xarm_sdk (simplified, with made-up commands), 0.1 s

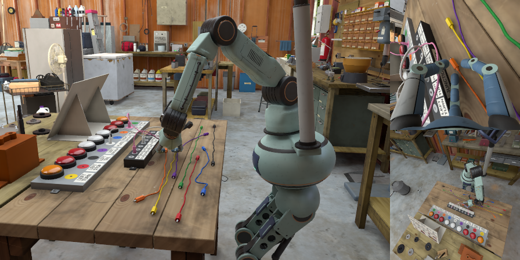R 423 100 29, 22 -74 -64, -18 61 -77, 28, tips 0 -22 147, 19 11 146, -19 11 146. Base. Camera 200 1369 464, 9 -96 -27, -100 -9 1
arm.set_servo_cartesian([422.6, 100.3, 29.4, -129.7, -0.2, -163.5])
arm.set_gripper_position(167)
arm.move_thumb(0.0, -21.7, 146.7)
arm.move_index(19.4, 10.6, 146.2)
arm.move_middle(-19.4, 10.7, 146.1)
base.move(0.0, 0.0, 0.0)

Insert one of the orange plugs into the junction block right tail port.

arm.set_servo_cartesian([430.6, 93.0, 24.2, -129.7, -0.1, -163.3])
arm.set_gripper_position(166)
arm.move_index(18.9, 10.4, 146.3)
arm.move_middle(-19.9, 10.8, 146.1)
